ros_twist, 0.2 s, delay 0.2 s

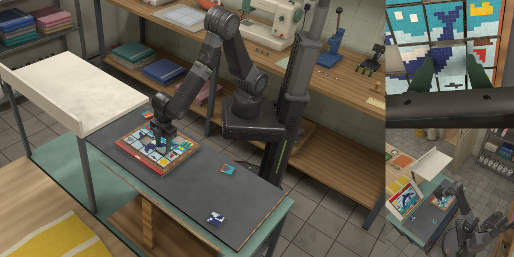R 443 302 61, 0 -1 -100, -78 63 0, 47. Base. Camera 359 1421 1081, -2 -77 -63, -100 -2 6

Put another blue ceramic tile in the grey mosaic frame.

twist: {linear: {x: -0.001, y: 0.001, z: -0.019}, angular: {x: 0.00, y: 0.00, z: 0.00}}
gripper: {position: 0.037}
cmd_vel: {linear: {x: 0.000, y: 0.000}, angular: {z: 0.00}}
